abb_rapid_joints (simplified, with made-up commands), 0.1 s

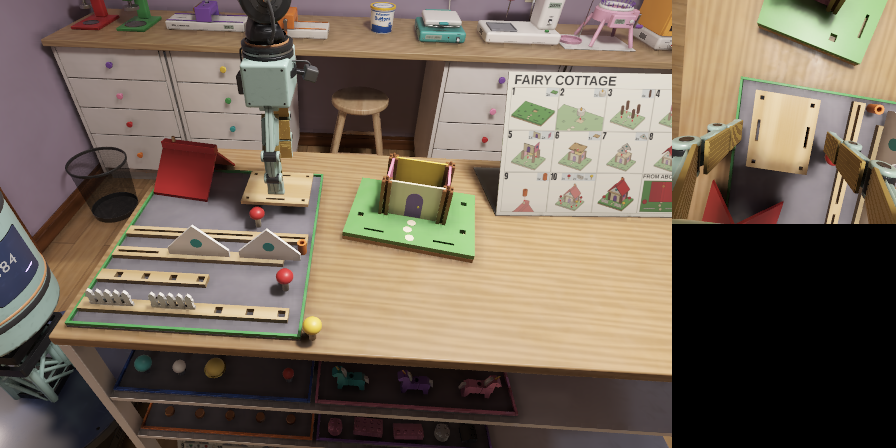R joints -19 34 119 -2 25 19, 653 213 88, 2 -1 -100, 2 -100 1, 129. Torso joints 50. Camera 806 -521 578, -3 75 -66, 100 6 2
MoveAbsJ [-19.2,34.5,119.3,-1.6,25.2,19.4], v10, fine, tool0;
g_MoveTo 129.3;
Set_torso [49.8];

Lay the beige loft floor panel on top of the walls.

MoveAbsJ [-19.3,35.5,119.9,-0.9,24.4,19.9], v150, fine, tool0;
